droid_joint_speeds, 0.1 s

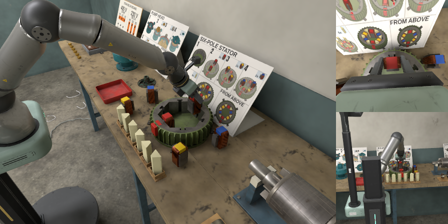R joints 45 44 30 87 -11 21 -20, 695 -254 132, 57 0 -82, 0 -100 0, 48. Torso joints 489. Camera 222 -854 656, 39 68 -62, 86 -52 -3

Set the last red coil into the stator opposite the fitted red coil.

[0.00, 0.00, 0.00, 0.00, 0.00, 0.00, 0.00, 0.66, 0.000]
